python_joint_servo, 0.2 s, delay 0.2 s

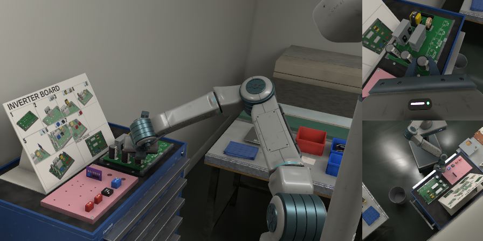R joints 43 60 66 103 67 -70 109, 693 -98 50, 55 -47 -69, -65 -76 0, 29. Torso joints 600. Camera -254 813 723, 60 -71 -38, -73 -67 9
arm.servo_j([0.751, 1.052, 1.155, 1.804, 1.169, -1.226, 1.905])
arm.gripper.move(0.029)
torso.move(0.600)

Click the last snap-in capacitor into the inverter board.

arm.servo_j([0.736, 1.068, 1.137, 1.799, 1.155, -1.233, 1.930])
arm.gripper.move(0.000)
